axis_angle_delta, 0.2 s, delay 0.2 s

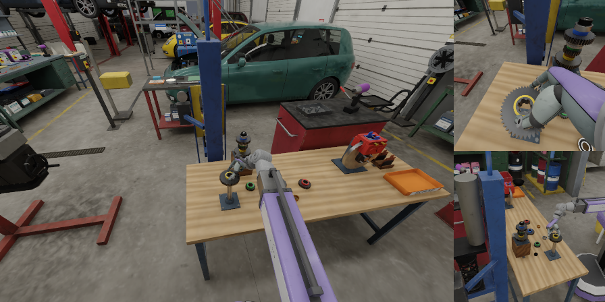R 651 242 216, -23 54 -81, 97 17 -16, 39, tips 15 6 123, 15 89 122, 7 32 70, -8 28 64, -17 31 57. Camera 42 182 861, 77 10 -63, 12 -99 0

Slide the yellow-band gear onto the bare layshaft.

position: -0.5 -0.4 -0.1; rotation: -0.08 0.99 0.10 0.6; gripper: 2.4; thumb: 0.7 4.0 -0.9; index: 0.4 -4.1 -0.4; middle: 0.0 0.0 0.1; ring: 0.0 0.0 -0.2; little: 0.1 0.0 0.1
